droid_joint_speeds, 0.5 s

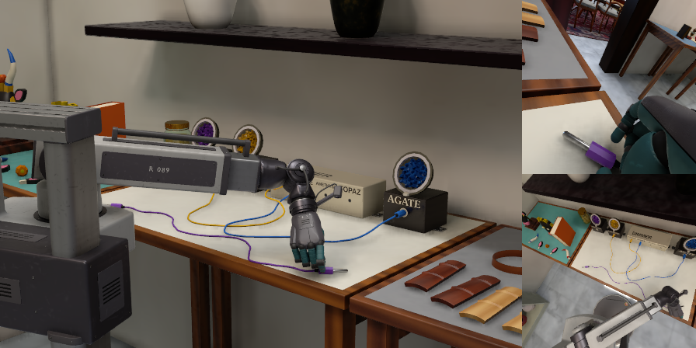R joints 56 82 51 -39 -82 114, 256 -531 8, 8 -21 -97, -94 -33 0, 15, tips 17 24 104, 18 71 105, 6 36 86, -9 32 78, -18 32 70. Torso joints 695. Base. Camera -1407 -1095 674, 89 38 -24, 39 -92 -1

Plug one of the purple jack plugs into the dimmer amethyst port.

[0.00, -0.04, 0.002, -0.01, 0.04, 0.02, 0.95, 0.002, 0.010, 0.000, 0.002, -0.015, -0.002, 0.000, 0.000, 0.000, 0.000, 0.000, 0.000, 0.000, 0.000, 0.000, 0.000, 0.000, 0.000, 0.000]
